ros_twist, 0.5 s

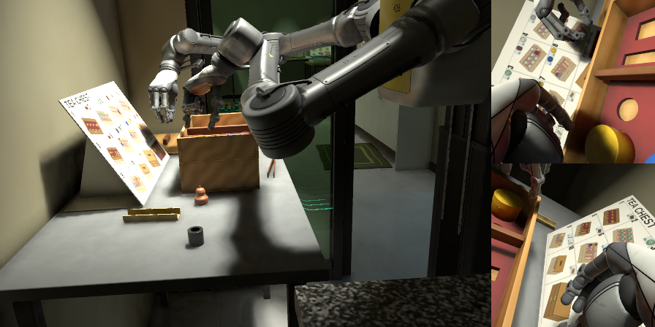R 724 -239 153, 3 9 -100, 34 93 9, 19, tips 16 33 134, 26 68 136, 7 68 135, -11 43 71. L 602 -16 172, 18 27 -95, -83 56 0, 42, tips 12 -11 134, 16 -91 135, 7 -47 79, -11 -43 70. Base. Camera 490 986 372, 0 -95 -30, -100 2 -5

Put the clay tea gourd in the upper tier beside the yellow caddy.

right_twist: {linear: {x: 0.000, y: 0.002, z: 0.001}, angular: {x: 0.00, y: 0.00, z: 0.00}}
right_gripper: {position: 0.019}
right_thumb: {thumb_x: 0.000, thumb_y: 0.000, thumb_z: 0.000}
right_index: {index_x: 0.000, index_y: 0.000, index_z: 0.000}
right_middle: {middle_x: 0.000, middle_y: 0.000, middle_z: 0.000}
right_ring: {ring_x: 0.000, ring_y: 0.000, ring_z: 0.000}
left_twist: {linear: {x: -0.001, y: 0.184, z: -0.018}, angular: {x: -0.23, y: 0.12, z: -0.01}}
left_gripper: {position: 0.028}
left_thumb: {thumb_x: 0.005, thumb_y: -0.019, thumb_z: 0.000}
left_index: {index_x: 0.000, index_y: 0.020, index_z: 0.000}
left_middle: {middle_x: 0.000, middle_y: 0.000, middle_z: 0.000}
left_ring: {ring_x: 0.000, ring_y: 0.000, ring_z: 0.000}
cmd_vel: {linear: {x: 0.000, y: 0.000}, angular: {z: 0.000}}
